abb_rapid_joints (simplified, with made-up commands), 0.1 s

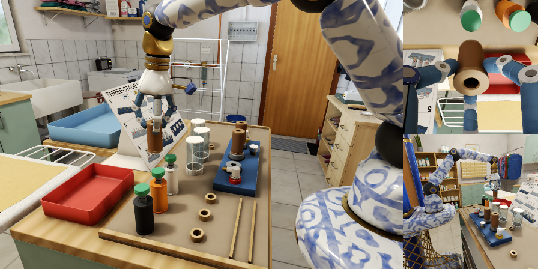R joints -22 36 -41 78 26 69 -82, 607 -33 208, 10 0 -100, 48 88 5, 35, tips 0 -25 145, 23 12 145, -23 12 145. Torso joints 558. Base. Camera 325 496 422, 26 -89 -37, -96 -28 2
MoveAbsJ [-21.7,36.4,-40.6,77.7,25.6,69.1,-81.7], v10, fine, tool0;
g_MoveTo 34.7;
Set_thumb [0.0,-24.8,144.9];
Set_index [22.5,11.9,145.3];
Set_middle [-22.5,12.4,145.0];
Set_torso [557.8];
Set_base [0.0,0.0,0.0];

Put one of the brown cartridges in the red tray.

MoveAbsJ [-20.4,43.7,-38.8,68.1,28.8,70.3,-78.4], v400, fine, tool0;
g_MoveTo 19.9;
Set_thumb [0.0,-7.7,136.8];
Set_index [-2.3,-0.8,131.7];
Set_middle [2.0,-0.6,131.5];
Set_base [0.0,0.1,0.0];
